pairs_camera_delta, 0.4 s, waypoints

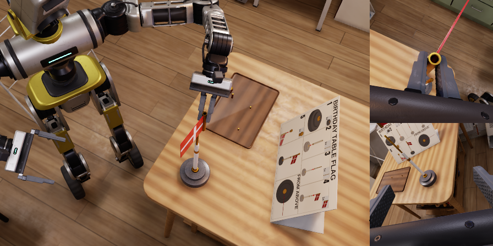R -363 105 1119, 91 25 32, -19 96 -20, 110. L 56 -17 1136, -19 94 27, -97 -23 12, 13. Camera 1434, 1 -50 -87

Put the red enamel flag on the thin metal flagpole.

R: position x=+0 y=+0 z=+0 rotation rx=+0.0 ry=+0.1 rz=+0.1 | L: position x=-14 y=-6 z=+21 rotation rx=+0.0 ry=+0.0 rz=+0.1 grip=-13
